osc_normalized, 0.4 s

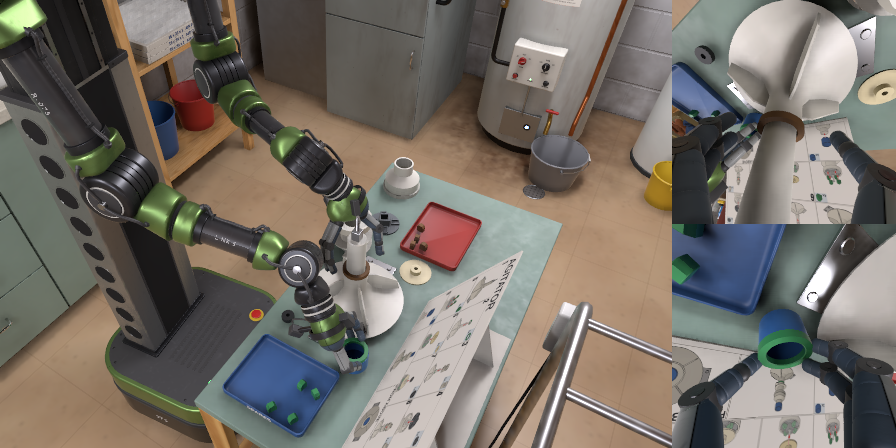R 620 -159 801, 37 26 -89, -42 90 9, 46, tips 0 -31 145, 12 36 146, -12 27 146. L 549 2 879, 32 -36 -88, 62 78 -9, 102, tips 0 60 145, 12 -59 147, -12 -59 147. Base. Camera 814 -681 1722, -29 64 -71, 91 41 0

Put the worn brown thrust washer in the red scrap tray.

[0.000, 0.000, 0.000, 0.000, 0.000, 0.000, 0.51, 0.000, 0.000, 0.000, 0.000, 0.000, 0.000, 0.000, 0.000, 0.000, 0.032, -0.037, -0.029, 0.000, 0.000, 0.000, -0.62, 0.000, 0.000, 0.000, 0.000, 0.000, 0.000, 0.000, 0.000, 0.000, 0.000, 0.000, 0.000]
